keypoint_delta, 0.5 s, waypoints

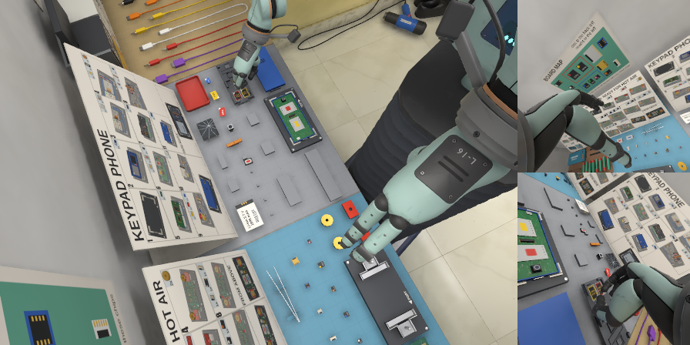R -38 762 518, 1 100 0, -64 0 -77, 1, tips 14 29 91, 15 50 92, 6 36 62. L 119 336 84, 0 100 0, 71 0 70, 81, tips 13 10 103, 18 -89 104, 3 -90 105. Base. Camera 799, -1 94 34, 100 1 0

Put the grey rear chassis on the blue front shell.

R468499518508500494488500506t500500500i500499500m500500500 L500500500 B500500500
